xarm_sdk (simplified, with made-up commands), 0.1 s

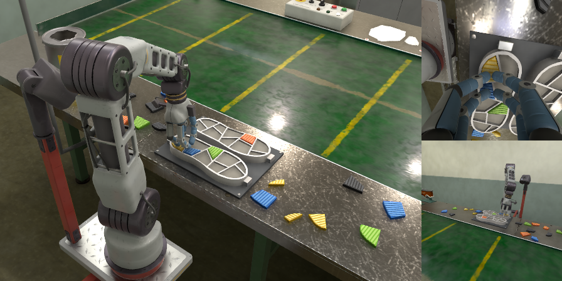R 610 58 55, 2 -14 -99, 98 18 0, 1, tips 18 -9 145, 18 8 145, -18 10 146, -18 -10 146. Camera -170 -614 879, 63 46 -62, 60 -80 2
arm.set_servo_cartesian([610.4, 58.4, 55.0, -179.9, 8.0, 100.2])
arm.set_gripper_position(9)
arm.move_thumb(18.4, -9.1, 145.2)
arm.move_index(18.4, 8.3, 145.1)
arm.move_middle(-18.4, 9.8, 145.9)
arm.move_ring(-18.4, -9.8, 146.0)

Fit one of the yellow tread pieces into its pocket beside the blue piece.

arm.set_servo_cartesian([610.4, 58.1, 41.0, -180.0, 7.9, 100.1])
arm.set_gripper_position(48)
arm.move_thumb(18.4, -11.0, 146.0)
arm.move_index(18.4, 11.0, 146.1)
arm.move_middle(-18.4, 10.8, 146.9)
arm.move_ring(-18.4, -10.8, 147.0)
